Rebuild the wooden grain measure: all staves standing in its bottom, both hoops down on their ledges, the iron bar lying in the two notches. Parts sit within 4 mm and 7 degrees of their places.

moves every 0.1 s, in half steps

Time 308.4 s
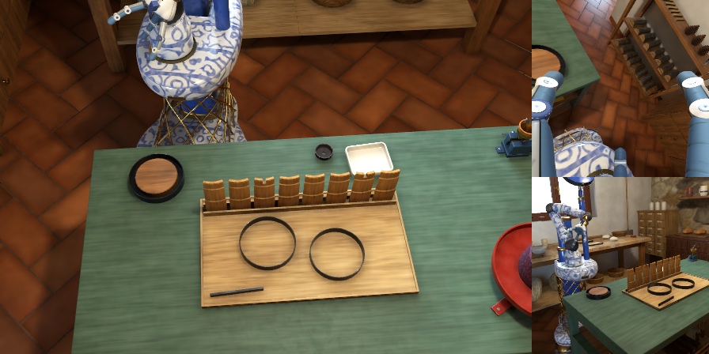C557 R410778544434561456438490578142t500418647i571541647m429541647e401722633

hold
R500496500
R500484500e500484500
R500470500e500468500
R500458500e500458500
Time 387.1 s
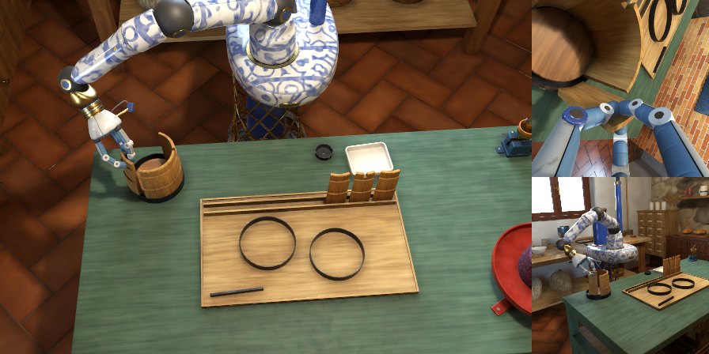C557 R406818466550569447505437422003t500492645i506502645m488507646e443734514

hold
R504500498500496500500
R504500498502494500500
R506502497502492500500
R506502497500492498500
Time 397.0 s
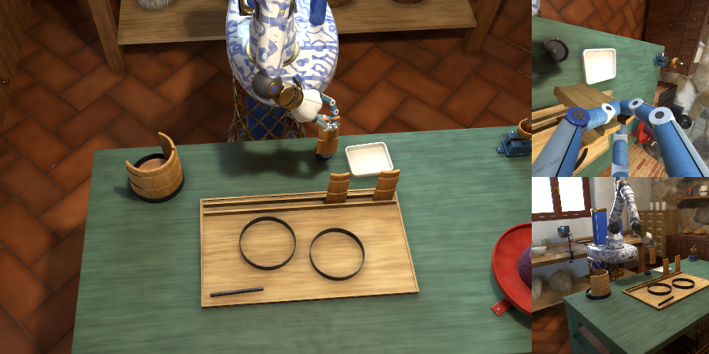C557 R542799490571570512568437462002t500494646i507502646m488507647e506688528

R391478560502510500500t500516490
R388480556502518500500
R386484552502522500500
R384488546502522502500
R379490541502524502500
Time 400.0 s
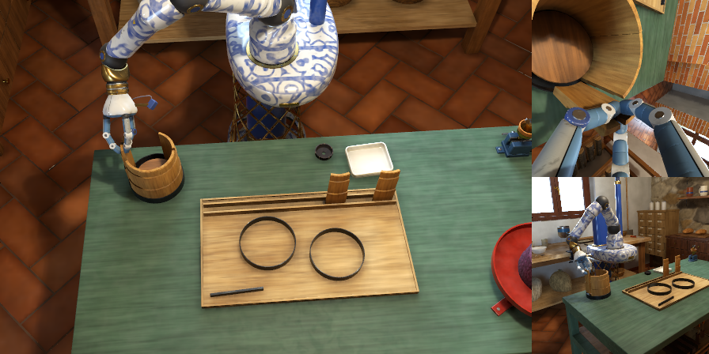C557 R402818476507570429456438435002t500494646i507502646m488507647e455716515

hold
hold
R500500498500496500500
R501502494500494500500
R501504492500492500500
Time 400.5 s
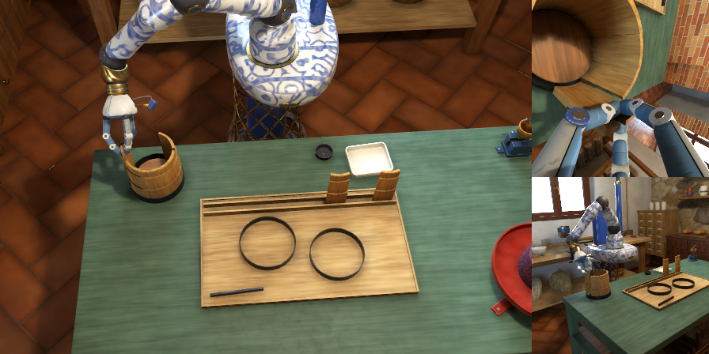C557 R402818475508570429457438434002t500494646i507502646m488507647e455717515

R501504492500490500500
R499502492502490500500
R501504492502492500500
R501506494500494500500
R502508496500496500500
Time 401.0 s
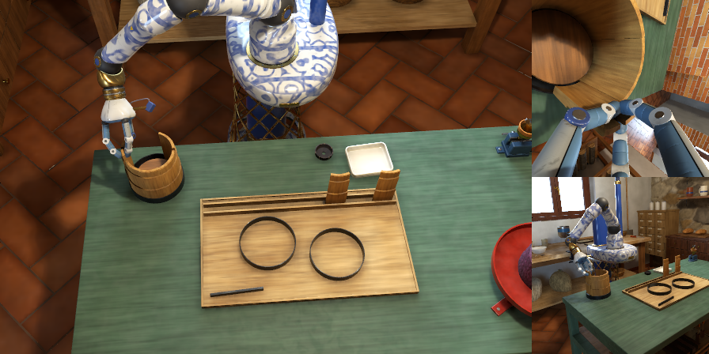C557 R403819473513570430462438431002t500494646i507502646m488507647e453719514

R500510498
R500510500
R500510500
R500510500
R500510500
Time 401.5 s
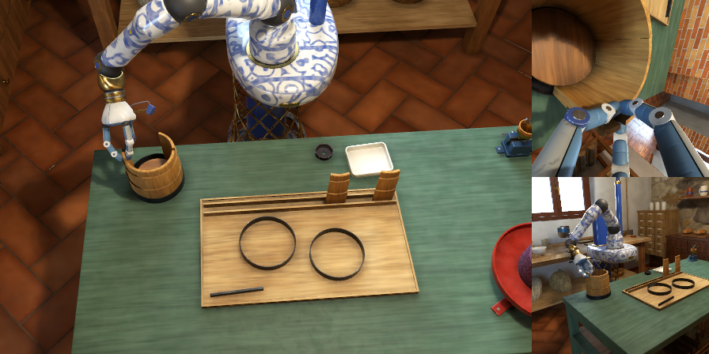C557 R403822473514570430463438430002t500494646i507502646m488507647e452721513

R500510500
R500512500
R500512500
R500510500m522487486
R500508500
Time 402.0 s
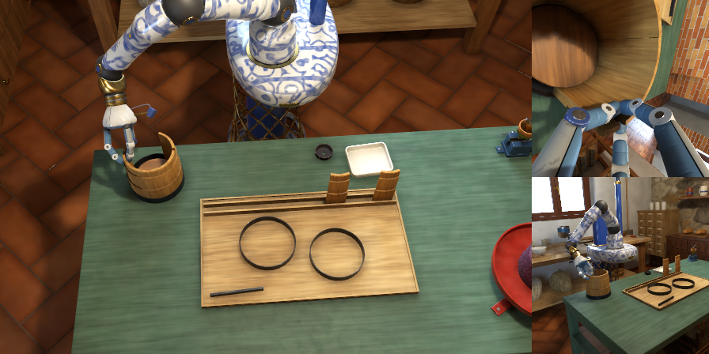C557 R403825473514570430463438430002t500494646i507502646m488507647e451723513

R500506500
R500504500
hold
hold
R500502500t500508496i489494494m512493494
Rt500499500i499500500m500499500
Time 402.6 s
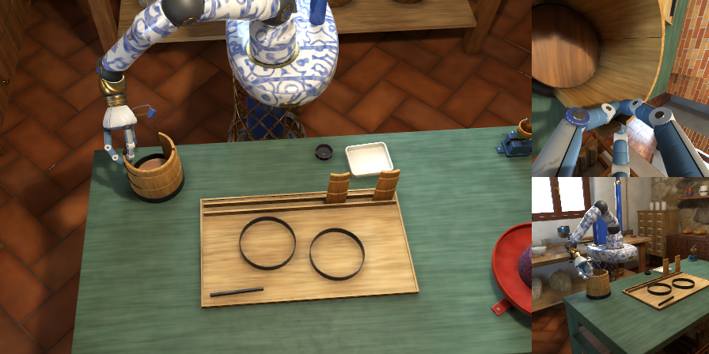C557 R403826473514570430463438431002t500494646i507502646m488507647e451724513

Ri501500500m499500500
R498498500t500498500i501501500m499500500
R500484500t500499499i501501499m499500499
R500468500t500498499i502501499m498501499
R504464500t500491500i508506500m494504499
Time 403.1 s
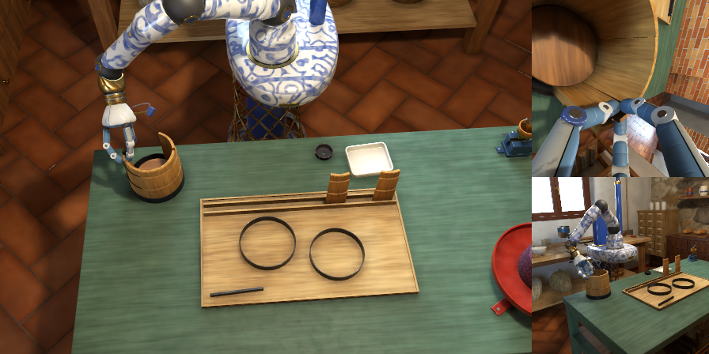C557 R402823473514570430463438430008t500490646i509503646m485509647e452722513

R510466499500496500500t500487501i512508500m490506499
R528472498500488500500i510507501m494504500
R548478496500480500500m498501500
R578482493500474500500i502502500m502499500
R602484491500470500500t500499500
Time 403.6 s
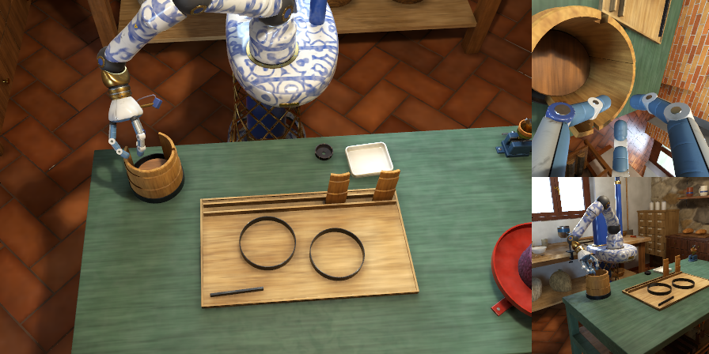C557 R413816472522570433472438426031t500478647i520511647m479513647e458715514

R614486490500470498500
R618488490500470498500
R620490490500472498500
R622492489500472498500
R622496489500472500500
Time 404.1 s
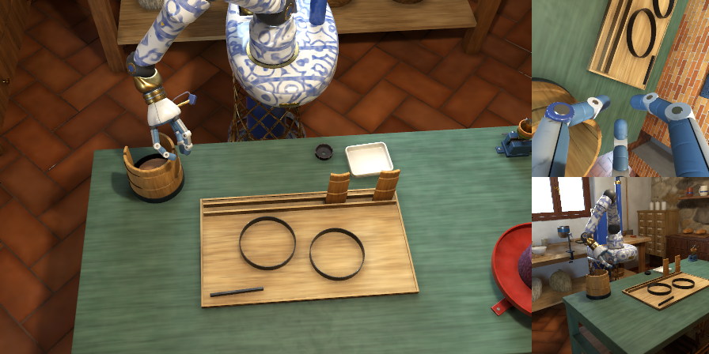C557 R445813470539570440492438422030t500477647i520511646m480512646e471705514

R620496490500472500500
R620496490500474498500
R622498489500474498500
R622498489500474498500
R620498490500474500500
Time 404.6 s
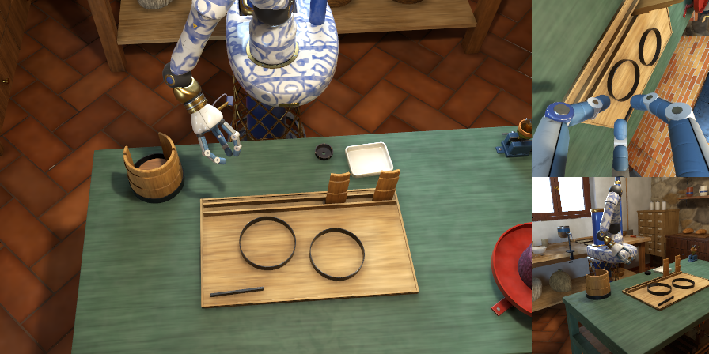C557 R478813467552570451511438422030t500477647i520511646m480512646e484699515

R620498490500474500500
R620498492502474498500
R618498490502474498500
R620498490500474500500
R622498489498474500500
